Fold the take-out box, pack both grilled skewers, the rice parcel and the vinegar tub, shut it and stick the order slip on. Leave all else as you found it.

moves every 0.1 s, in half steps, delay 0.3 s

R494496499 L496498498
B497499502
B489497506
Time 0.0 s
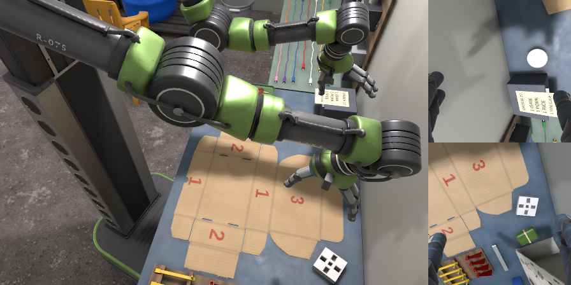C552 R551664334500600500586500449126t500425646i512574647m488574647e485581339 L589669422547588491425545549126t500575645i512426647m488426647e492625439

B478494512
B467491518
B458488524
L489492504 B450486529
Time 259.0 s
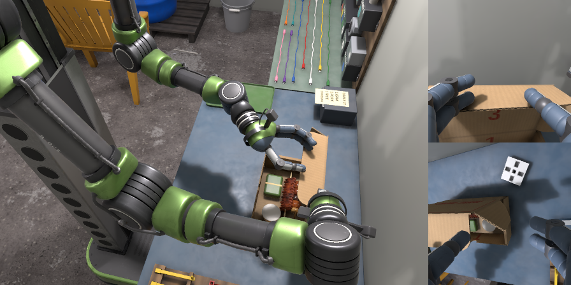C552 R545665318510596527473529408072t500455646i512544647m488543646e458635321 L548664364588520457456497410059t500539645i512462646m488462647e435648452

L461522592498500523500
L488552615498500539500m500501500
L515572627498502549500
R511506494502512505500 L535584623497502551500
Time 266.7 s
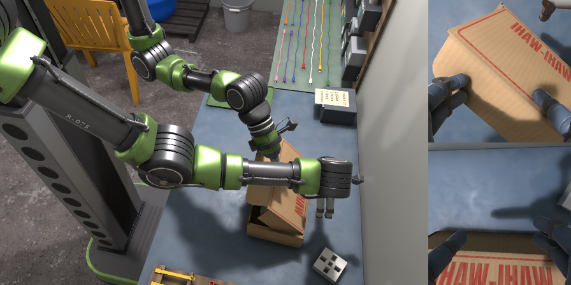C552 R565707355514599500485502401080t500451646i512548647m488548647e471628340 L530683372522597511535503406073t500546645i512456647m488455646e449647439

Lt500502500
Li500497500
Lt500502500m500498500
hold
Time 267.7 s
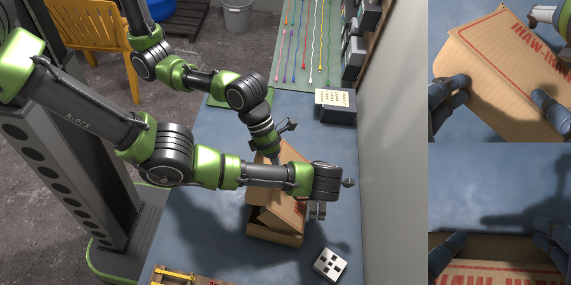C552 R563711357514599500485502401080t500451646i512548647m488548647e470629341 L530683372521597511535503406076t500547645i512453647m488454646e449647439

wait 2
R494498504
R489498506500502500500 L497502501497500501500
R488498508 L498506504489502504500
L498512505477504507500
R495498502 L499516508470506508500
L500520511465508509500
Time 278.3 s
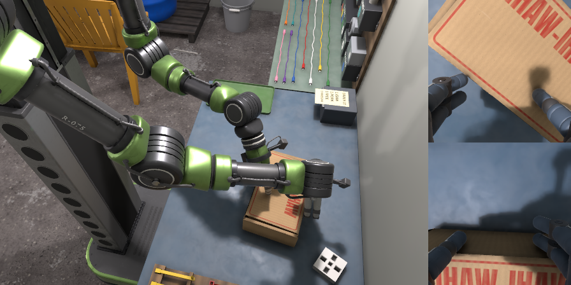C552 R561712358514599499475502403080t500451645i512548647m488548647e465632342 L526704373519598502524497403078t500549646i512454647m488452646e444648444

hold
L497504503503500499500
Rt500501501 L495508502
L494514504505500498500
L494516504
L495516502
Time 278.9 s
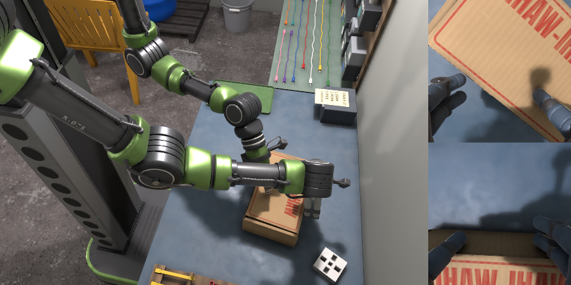C552 R561712358514599498475502403080t500451645i512548647m488548647e466632342 L526704373519598502524498403079t500549645i512452647m488452646e444648444

L496512500
hold
hold
R503498497 L497498503t500495500i500503500m500504500
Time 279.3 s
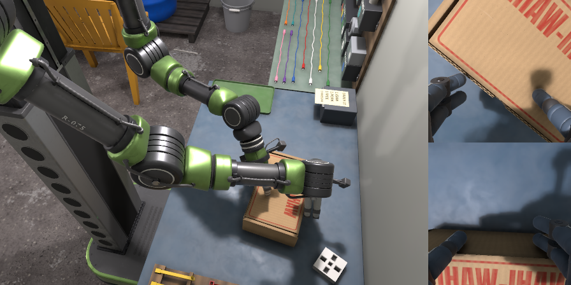C552 R561712358515599499475502403080t500451646i512548647m488548647e466632342 L526706374520598504524499403079t500549645i512452647m488452646e444648444

R508494497 L496488505504500502500t500488500i500512500m500512500
R509466495 L499468517t500487500m500513500
R507434494 L504448535503502497500t500488500i500512500m500512500
R500408489499500502500t500499500 L512446567514516478500t500488500i500512500m500512500
R490400483497502503500 L521454595528532458500t500488500i500512500m500512500
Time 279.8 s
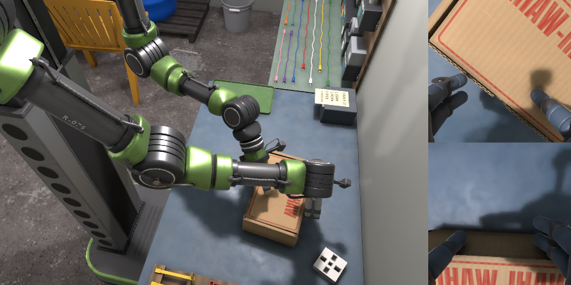C552 R562712358514599498475502403080t500451646i512548647m488548647e466632342 L525706374520598504524499403071t500544645i512455647m488456646e444648444

R465420460493508506500 L530470619545550439500t500489500i500512500m500512500
R439450440490512507500 L538484631556560429500t500495500i500505500m500505500
R422476426488516508500 L541492639566566426500t500497500i500505500m500505500
R417486421487516510500 L543496640571568429500t500497499i500502499m500502499
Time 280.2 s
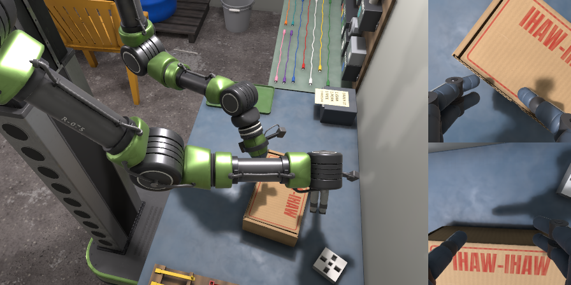C552 R563699356514599498475501403080t500451646i512548647m488548647e464633341 L528698383530595509517504401041t500529645i512470647m488471646e439648448

R422490426487516510500 L546500637575570435500t500492497i500506498m500506498
R433492435488514508500 L550506632579570441500t500498500i500502500m500501500
R454496455491510505500 L559518627580568448500t500495498i500505499m500504499
R475498478 L566530622582566453500t500504502i500499501m500498501
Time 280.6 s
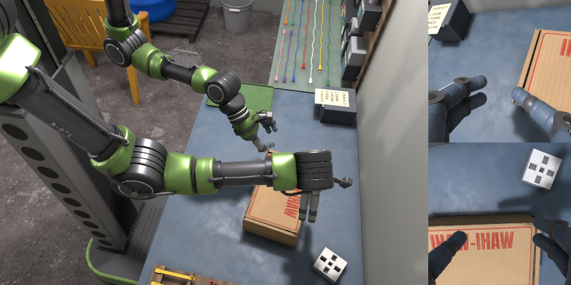C552 R551692345510599491468495405080t500451646i512548647m488548647e454639339 L536695406570569519489537408028t500523645i512477647m488478646e425647457

L570538617583566461500m500499501
L575540617585566466500
L577542618578560473500
L581542624565550481500
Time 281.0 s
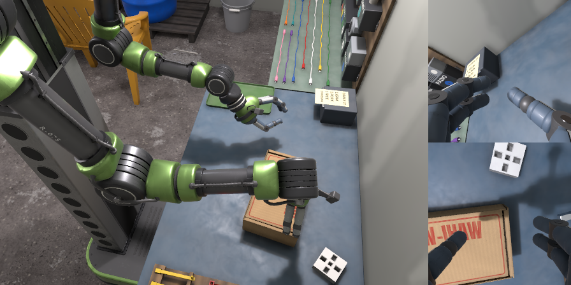C552 R542691336506599485462488408080t500451646i512548647m488548647e447642338 L548697430595532506476582449021t500519644i512480646m488480646e417646452

L577538618547534488500
L567530600528518495500
L546520569
L525510537
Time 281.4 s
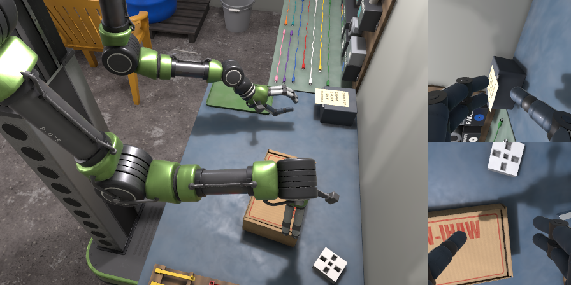C552 R542691336505599485462488408080t500451646i512548647m488548647e447642338 L559703447597519486480598492025t500522646i512479646m488479647e427648448

hold
hold
hold
hold
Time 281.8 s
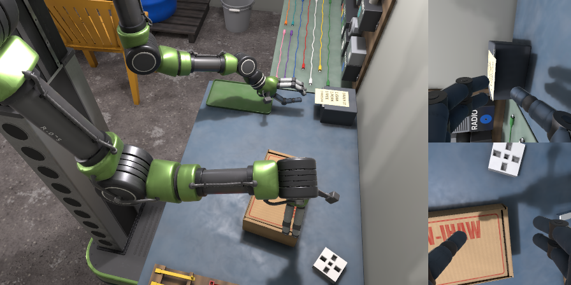C552 R542691336505599485462488408080t500451646i512548647m488548647e447642338 L568708460596519480482598505026t500522646i512479646m488479647e440648449

hold
hold
hold
R500500500
L498496499
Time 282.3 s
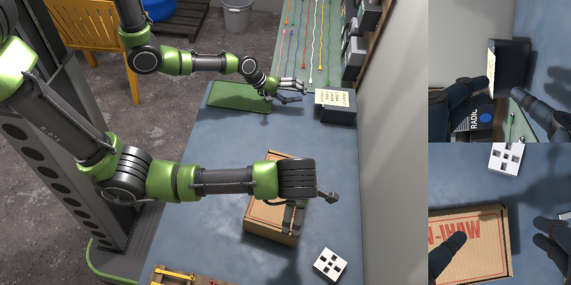C552 R542691336505599485462488408080t500451646i512548647m488548647e447642338 L569708461596519480481598505026t500522646i512479646m488479647e440648449

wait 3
L520498496
L539498491
L558498489
L558500489
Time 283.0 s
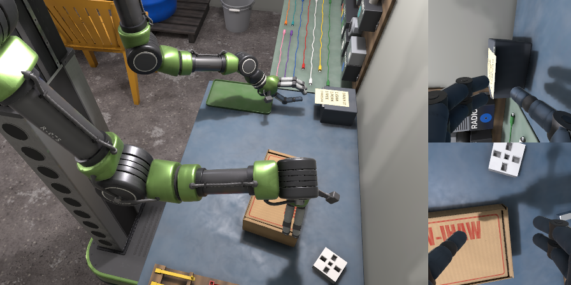C552 R543692336505599485462488408080t500451646i512548647m488548647e447642338 L569708461596519480481598505026t500522646i512479646m488479647e441648449

L551498490
L539498491
R496498498 L522498495
hold
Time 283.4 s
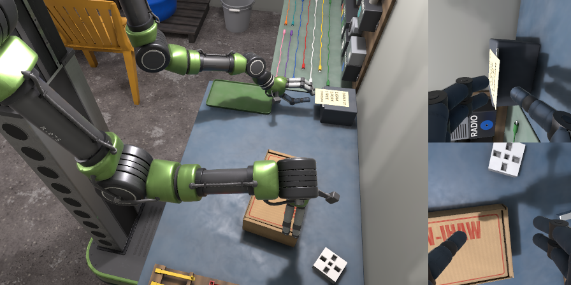C552 R543692336505599485462488408080t500451646i512548647m488548647e447642338 L577708459596519480482598505026t500522646i512479646m488479647e448648451

L501498498
hold
hold
hold
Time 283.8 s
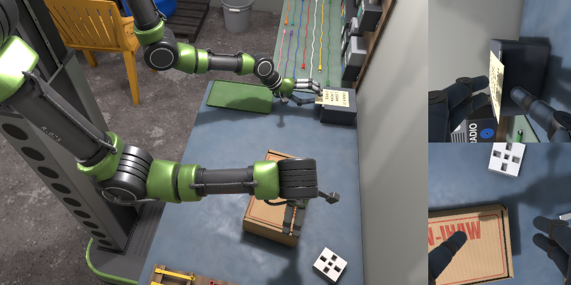C552 R543692336505599485462488408080t500451646i512548647m488548647e447642338 L582708458596519480481598505026t500522646i512479646m488479647e453647452

Lt500495500i500505500m500505500
hold
Lt500495500m500505500
Lt500495500i500505500m500505500
Lt500495500i500505500m500505500
Lt500495500i500505500m500505500
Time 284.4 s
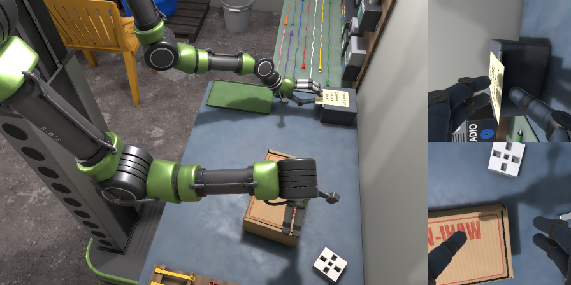C552 R543692336505599485462488408080t500451646i512548647m488548647e447642338 L582708458596519480481598505019t500519646i512482647m488482647e453647452

Lt500495500i500505500m500505500
Lt500495500i500505500m500505500
Lt500495500i500505500m500505500
Lt500495500i500505500m500505500
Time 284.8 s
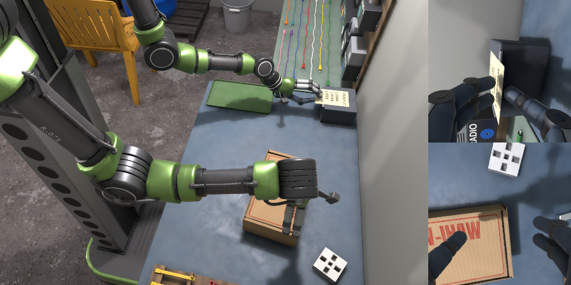C552 R543692336505599485462488408080t500451646i512548647m488548647e447642338 L582708458596519480481598505009t500513646i512487647m488487647e453647452

Lt500499500i500501500m500501500
Lt500496498i500502499m500503499
Lt500493496i500505497m500505497
Lt500491496i500506497m500506497
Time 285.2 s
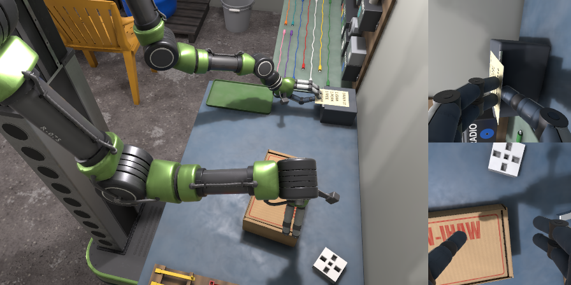C552 R543692336505599485462488408080t500451646i512548647m488548647e447642338 L582708458596519480481598505000t500508646i512492647m488492647e453647452

Lt500492496
Lt500492496i500507497m500507497
hold
hold
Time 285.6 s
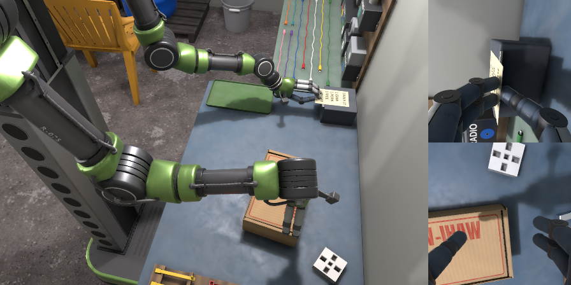C552 R543692336505599485462488408080t500451646i512548647m488548647e447642338 L582708458596519480481598505000t500507645i512492646m488492647e453647452

L497498501t500493497
Lm500507497
L493494501
L483484503
L469474506
L449464510
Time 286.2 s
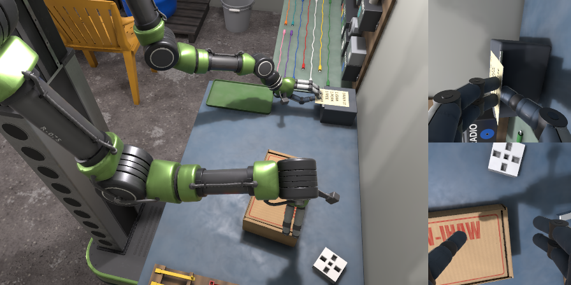C552 R543692336505599485462488408080t500451646i512548647m488548647e447642338 L582708458596519480481598505000t500506645i512492646m488493646e453647452

L438454512
L431448513
L426440513
L427428511
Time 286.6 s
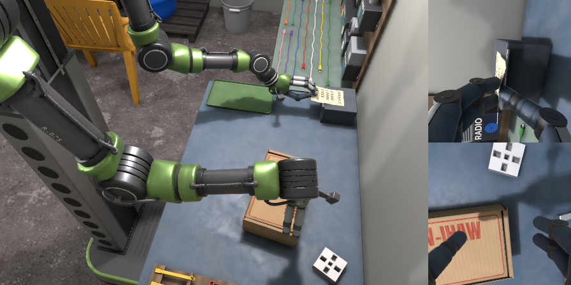C552 R543692336505599485462488408080t500451646i512548647m488548647e447642338 L577704459596520480481598505000t500506645i512493646m488493646e448648451

L429430482498502499500
L434448431498506499500
L439472387501510498500
L443488358501512498500
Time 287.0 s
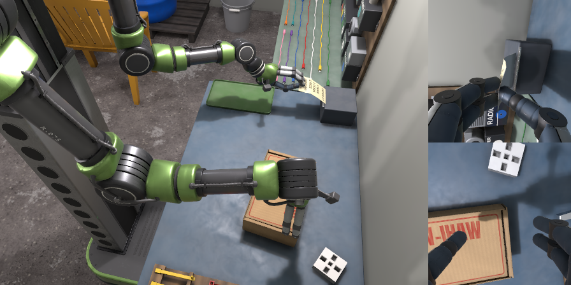C552 R543692336505599485462488408080t500451646i512548647m488548647e447642338 L564692461596520480481598505000t500506645i512493646m488493646e432648447

L442494349501512498500
L444496346498512499500
L444498346498514499500
L444500346498514499500
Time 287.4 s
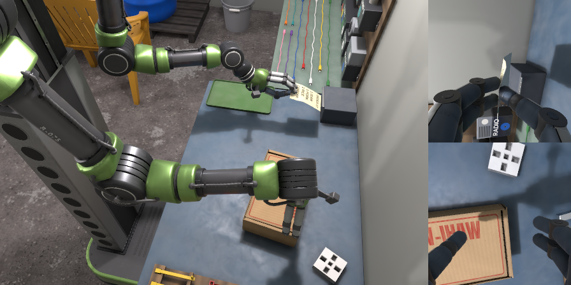C552 R542692336505599485462488408080t500451646i512548647m488548647e447642338 L555688443595520476481598507000t500506645i512493646m488493646e422647447

L444500346500514500500
L446500347500512500500
L448502352500510500500
L454504359498508499500
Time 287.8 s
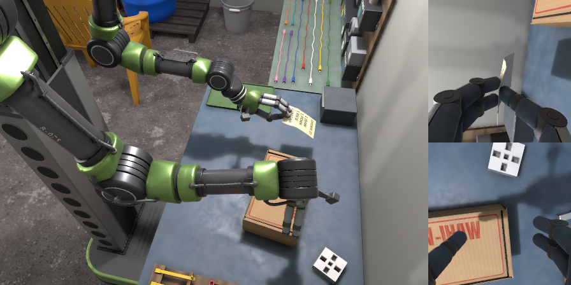C552 R543692336505599485462488408080t500451646i512548647m488548647e447642338 L546688416593520469482598507000t500506645i512493646m488493646e415645454

L457508367498506499500
L460510373
L465510383
L470510397
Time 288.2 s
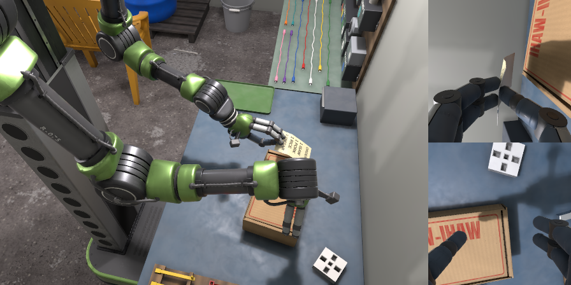C552 R543692336505599485462488408080t500451646i512548647m488548647e447642338 L538689391592519465482598508000t500506645i512493646m488493646e421646461

L477508424
L485504456
L492500483
hold
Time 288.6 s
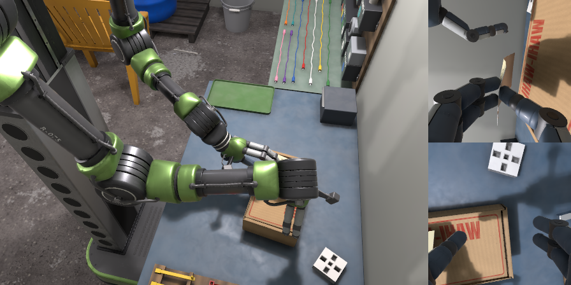C552 R543692336505599485462488408080t500451646i512548647m488548647e447642338 L532691372591519464483598508000t500506645i512493646m488493646e431647458

hold
hold
hold
R500502509 L497518501502500501500
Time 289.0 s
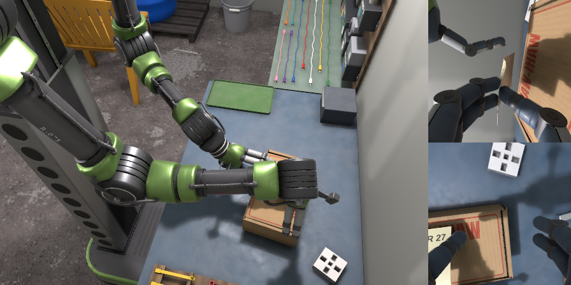C552 R543692336505599485462488408080t500451646i512548647m488548647e447642338 L531691368591519464483598508000t500506645i512493646m488493646e434648456

R500508520 L497534503502500505500
R501512527 L494542504507500514500
R500514530 L491536505509500524500
R501514531 L489526504513500530500
R501512531 L489520504512502532500
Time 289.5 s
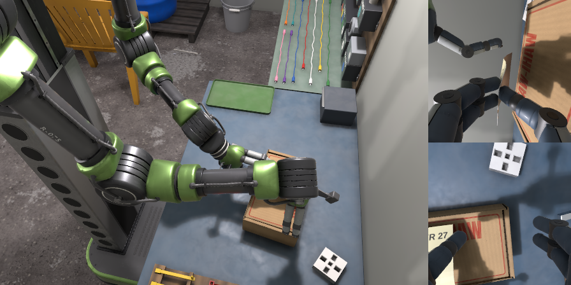C552 R543692337505599485462488408080t500451646i512548647m488548647e447642338 L531694369591520464482598509000t500506645i512493646m488493646e434648456

R500512530 L490514502512502532500
R500512530 L492512503511500529500
R500514529 L493510501511500529500
R501514527 L495508502510500526500
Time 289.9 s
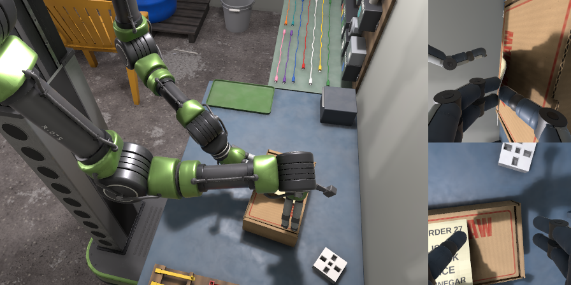C552 R543695342505599485462488408080t500451646i512548647m488548647e447642340 L530700369587536465467593515000t500506645i512493646m488493646e435648454

R502520525 L496504500507500518500
R503528523
R501532518 L497500501
R501532513
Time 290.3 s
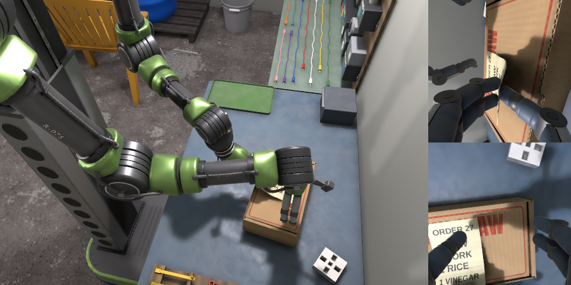C552 R544697347505599485462488408080t500451646i512548647m488548647e447642341 L528702370579552468452585520000t500506645i512493646m488493646e438648450

R499532508
R498528504
R497522501
R494518499t500498500
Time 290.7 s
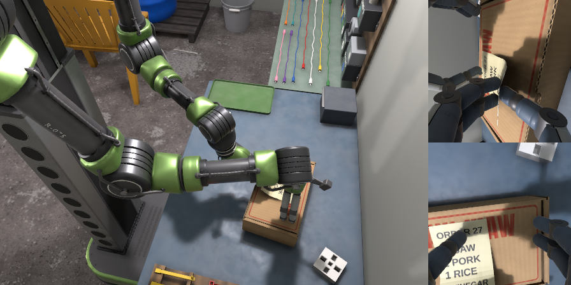C552 R544702350505599485462488408080t500451646i512548647m488548647e448642342 L528702370577556469448583522000t500506645i512493646m488493646e439648449

R484502502t500497500
R473488507
R459490514t500497500
R452498518t500498500
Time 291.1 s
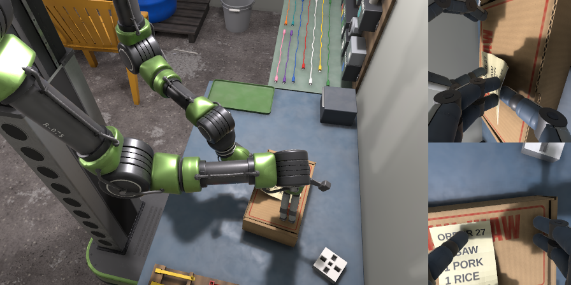C552 R544704351507599487462490408078t500453645i512548647m488548647e448641342 L528702370577556469449583522000t500506645i512493646m488493646e439648449

R461516513t500499500
R477528507t500501500
R490528502
hold
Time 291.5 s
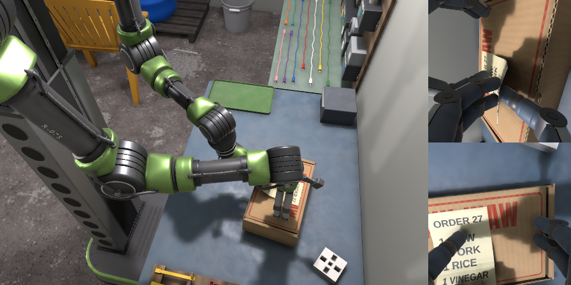C552 R538704353506599485462489408081t500450645i512548647m488548647e441644342 L528702370577556469448583522000t500506645i512493646m488493646e439648449

Rt500500501
hold
Rt500499502
hold
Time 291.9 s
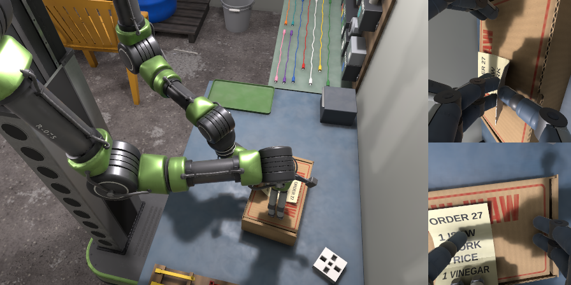C552 R538704354507599487462491408079t500452644i512548647m488548647e441644342 L528703370577556469448583522000t500507645i512493646m488493646e439648449

Rt500498502 Lt500496499i500503499m500503499
L497494501t500499500i500501500m500501500
L497492501t500502500i500498500m500498500
Rt500497501 L499492502t500503500i500497500m500497500
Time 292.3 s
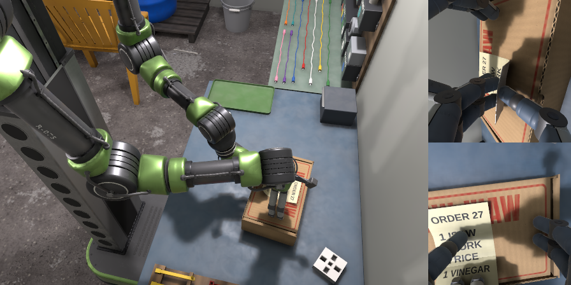C552 R538704354508599489462492408079t500452645i512548647m488548647e441644342 L528703370577556469448583522000t500507645i512493646m488493646e439648449

L500492500t500503499i500495500m500495500
L499492502t500507499i500492500m500492500
Rt500497501 L499492502t500515498i500486500m500486500
L497492501t500515498m500487500
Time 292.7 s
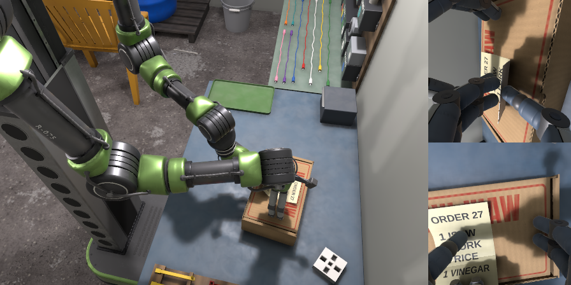C552 R538704354508599489462492408079t500452645i512548647m488548647e441644342 L528702370577556469449583522003t500511646i512491646m488492646e439648449

L497492501t500512498
Rt500497501 L497492501t500506498
Rt500496501 L497492503
L497492503t500499499
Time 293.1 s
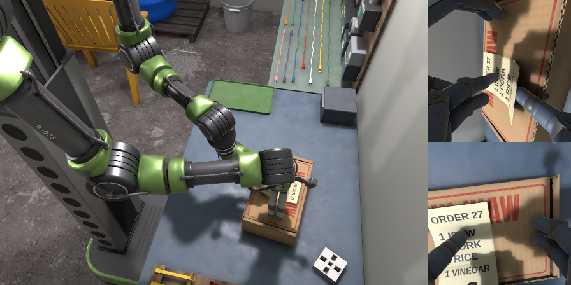C552 R538704354508599489462493408079t500452645i512548647m488548647e440644342 L528701370577556469449583522034t500529645i512478646m488478646e439648449

Lt500497500
L495496502t500496500
L489498504t500495500
Rt500496501 L483498508t500494500
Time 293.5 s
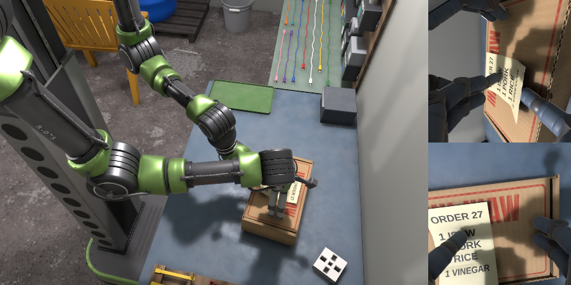C552 R538704354508599489462493408079t500452646i512548647m488548647e440644342 L529700369577555469449583522038t500532644i512477646m488476646e439648449

L475498511t500494500
L470496513t500494499
L465496515t500494498
Rt500496501 L463494514t500494498
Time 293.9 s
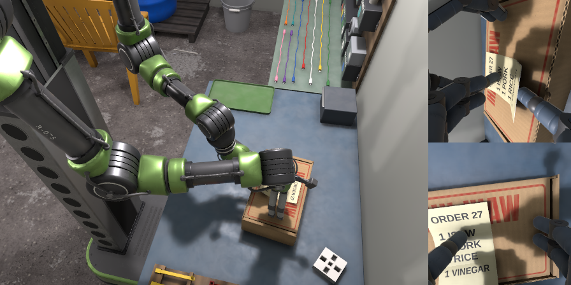C552 R538704354508599489462493408079t500452646i512548647m488548647e440644342 L528699370577555469449583522035t500529646i512477646m488476646e439648449

L468496512t500493498
hold
Rt500500501 Lt500499500
Lt500503501
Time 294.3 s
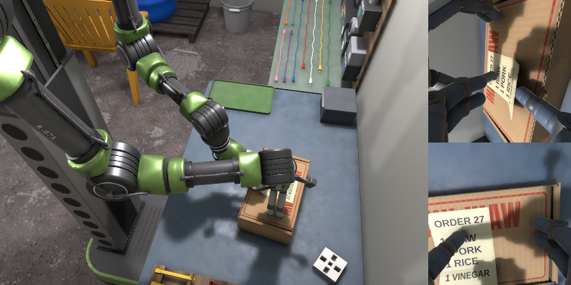C552 R537704355507599489463493407083t500448646i512548647m488548647e440644342 L524699372577555469449583521032t500526646i512477646m488476646e436648452

Rt500501501
Rt500502501
hold
Rt500503500
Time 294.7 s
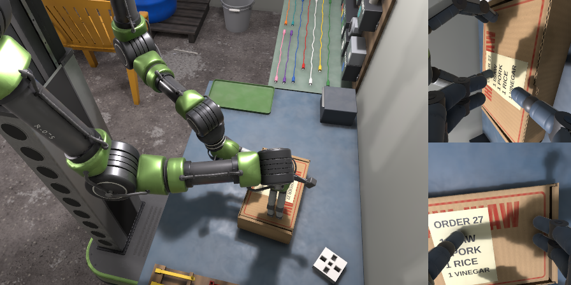C552 R537704355508599489462493408083t500448646i512548647m488548647e440644342 L521699373577556469449583522030t500523645i512477646m488476646e435648454

L503502499
Rt500504501
Rt500504501 L503502499
hold
Rt500505501
hold
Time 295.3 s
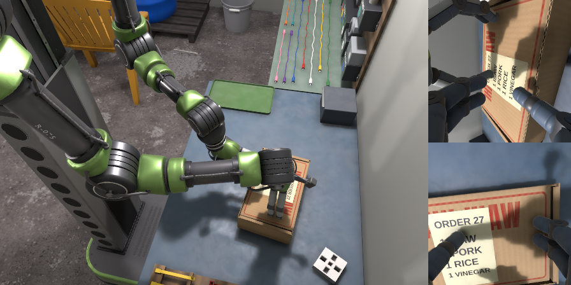C552 R537705355508599489462493408082t500449645i512548647m488548647e440644342 L522699373577556469449583522031t500525646i512477646m488476646e435648454

hold
Rt500505502 L479496513t500509500i500491500m500492500
R496518494t500506502 L461488529t500517500i500483500m500483500
R494504493 L456476555t500523500i500477500m500477500
R492488494 L468464578
R479480502t500507501 L487454597
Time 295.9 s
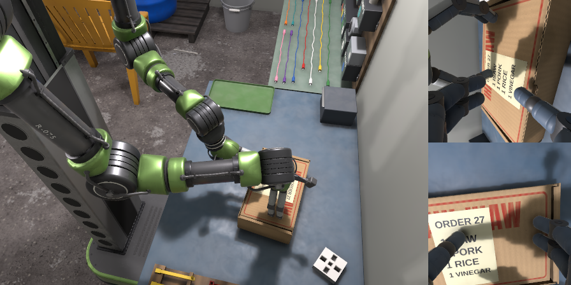C552 R537704355507599489462493408082t500449645i512548647m488548647e441644342 L520699374577556469448583522039t500529646i512473646m488473647e435648454

R461476513 L503448606
R441478524t500499499 L512444610
R432488531497498501500t500496499 L513444609
R440504526 L512452595
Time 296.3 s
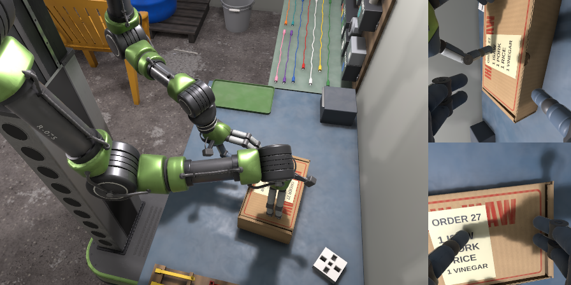C552 R535702355506599486462489408076t500455647i512548647m488548647e438645343 L516692389576556469448583522079t500549646i512453646m488453647e423646466

R456518520 L510462575
R476530509 L507476547
R489532504
R496524500 L501496507
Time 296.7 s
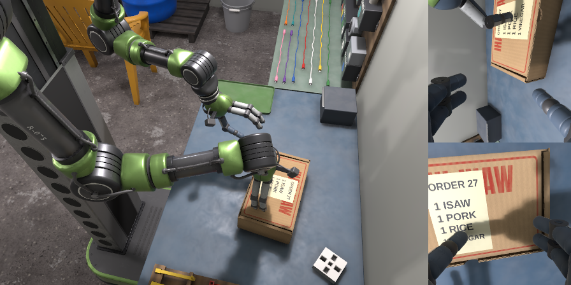C552 R525701359505599485463488408079t500452646i512548647m488548647e431647343 L518684404577556468448583522079t500549646i512453646m488452646e414643467

R495512498
R490492493t500498500
R483466484
R465440460t500499500
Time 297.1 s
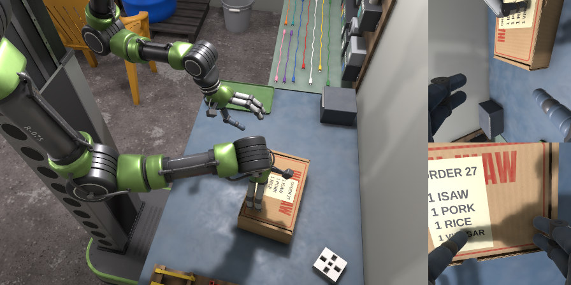C552 R524704360506599486463489408078t500453645i512548647m488548647e428647343 L519682408577556469448583522079t500549646i512453646m488452646e411642465

R446420434
R428414415
R423414408
R428422415
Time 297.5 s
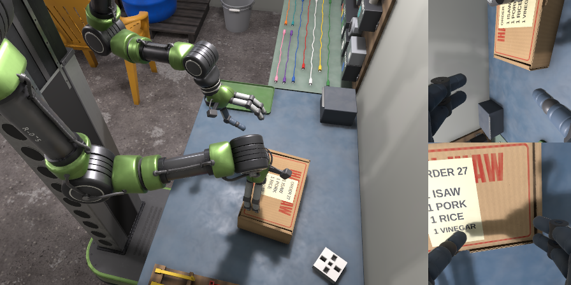C552 R520699356505599485463488408080t500451645i512548647m488548647e426648342 L519682409577556469448583522079t500549646i512453646m488452646e411643465

R441436430
R461460454
R481480478
hold
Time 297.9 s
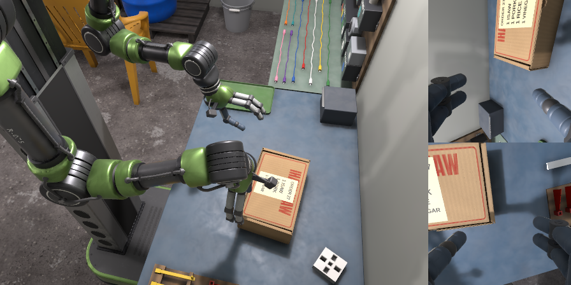C552 R508685342506599485463488408080t500451645i512548647m488548647e416648341 L519682408577556469448583522079t500549646i512453646m488452646e411643465

hold
hold
hold
hold
L497498501
